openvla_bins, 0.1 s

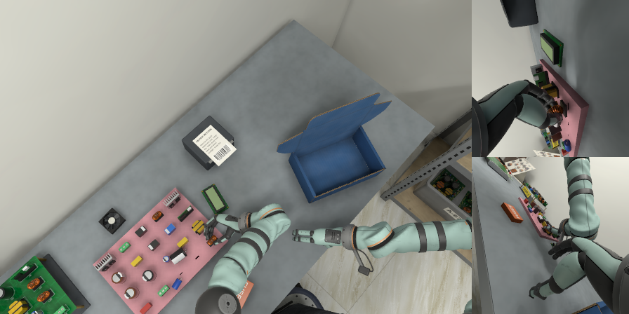R 203 233 1018, -33 25 91, -93 -26 -26, 67, tips 12 -1 105, 18 79 105, 4 79 105. L -65 233 1034, -54 75 37, 73 64 -24, 10, tips 14 -27 105, 18 -49 105, 4 -50 105. Base. Camera 1096, 0 -33 -94

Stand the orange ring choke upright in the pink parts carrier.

128 128 128 128 128 128 213 128 128 128 128 128 128 128 128 128 128 129 129 128 128 128 0 128 128 128 128 128 128 128 128 128 128 128 128
